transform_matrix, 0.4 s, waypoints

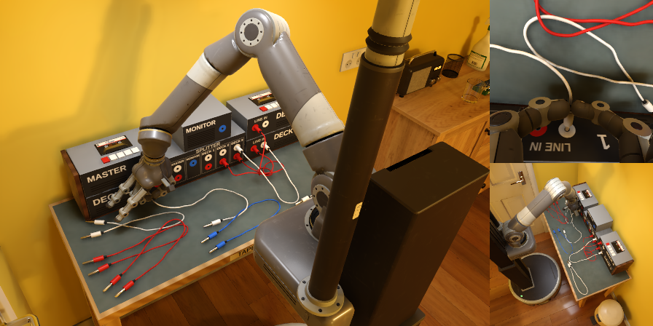R 586 242 53, 17 7 -98, -9 99 5, 0, tips 0 -14 158, 30 124 157, 0 10 161, -30 122 160. Camera -363 570 996, 63 -45 -63, -55 -83 4
matrix: -0.982 -0.086 0.171 0.586 -0.076 0.995 0.067 0.242 -0.175 0.053 -0.983 0.053; gripper: 0.000; thumb: 0.000 -0.014 0.158; index: 0.030 0.124 0.157; middle: 0.000 0.010 0.161; ring: -0.030 0.122 0.160

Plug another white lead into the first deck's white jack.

matrix: -0.981 -0.086 0.171 0.604 -0.076 0.995 0.067 0.242 -0.176 0.053 -0.983 0.054; thumb: 0.000 -0.011 0.156; index: 0.030 0.117 0.164; middle: 0.000 0.001 0.155; ring: -0.030 0.116 0.164
